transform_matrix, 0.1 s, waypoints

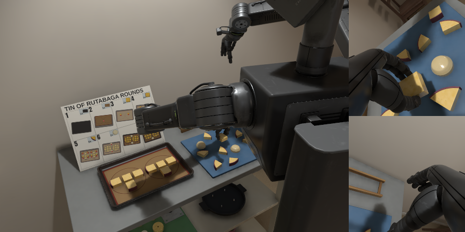R 568 21 430, 0 0 -100, 100 0 0, 81, tips 13 -10 103, 18 89 104, 3 90 105, -11 90 102, -24 88 86. L 498 49 79, 1 0 -100, -54 84 0, 31, tips 12 -18 104, 20 -61 105, 5 -62 105, -8 -35 48, -18 -35 43. Base. Camera -439 359 781, 85 -9 -51, -14 -99 -6
right matrix: 0.000 1.000 -0.002 0.568 1.000 0.000 -0.001 0.021 -0.001 -0.002 -1.000 0.430; gripper: 0.081; thumb: 0.013 -0.010 0.103; index: 0.018 0.089 0.104; middle: 0.003 0.090 0.105; ring: -0.011 0.090 0.102; little: -0.024 0.088 0.086
left matrix: -0.842 -0.540 0.009 0.498 -0.540 0.842 0.000 0.049 -0.007 -0.005 -1.000 0.079; gripper: 0.031; thumb: 0.012 -0.018 0.104; index: 0.020 -0.061 0.105; middle: 0.005 -0.062 0.105; ring: -0.008 -0.035 0.048; little: -0.018 -0.035 0.043
base: 0.000 0.000 0.000

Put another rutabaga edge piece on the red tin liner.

right matrix: 0.000 1.000 -0.001 0.568 1.000 0.000 -0.001 0.021 -0.001 -0.001 -1.000 0.430
left matrix: -0.819 -0.574 0.006 0.482 -0.574 0.819 0.005 0.146 -0.008 0.000 -1.000 0.080; gripper: 0.017; thumb: 0.013 -0.032 0.101; index: 0.020 -0.054 0.104; middle: 0.005 -0.053 0.102; ring: -0.008 -0.035 0.047; little: -0.018 -0.034 0.044
base: 0.000 0.000 0.001
